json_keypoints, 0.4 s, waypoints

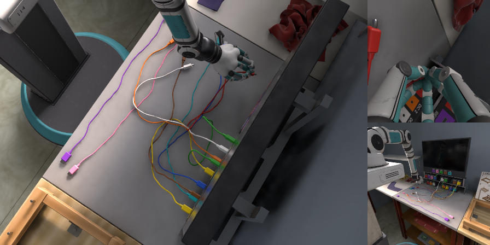R 700 256 66, 73 32 -61, 69 -34 65, 4, tips 0 -16 145, 4 -5 143, 5 7 144, -5 2 143, -18 -1 144. Base. Camera 748 -245 1274, -11 19 -98, 85 53 1
{"arm": {"points": [612.5, 217.6, 138.5, 691.8, 260.0, 58.2, 708.0, 252.1, 73.4], "thumb": [0.0, -15.6, 144.9], "index": [3.8, -4.6, 143.0], "middle": [4.8, 6.6, 143.7], "ring": [-5.2, 2.1, 142.7], "little": [-17.8, -1.2, 144.1]}, "base": [0.0, 0.0, 0.000]}

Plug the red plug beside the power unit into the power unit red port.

{"arm": {"points": [561.3, 241.5, 143.2, 643.8, 285.9, 67.6, 657.2, 279.0, 80.8], "thumb": [0.0, -3.6, 137.9], "index": [-9.2, 3.3, 133.0], "middle": [-5.1, -6.5, 133.7], "ring": [5.9, -8.1, 132.8], "little": [-0.7, -1.1, 135.1]}, "base": [0.2, 0.0, 0.000]}
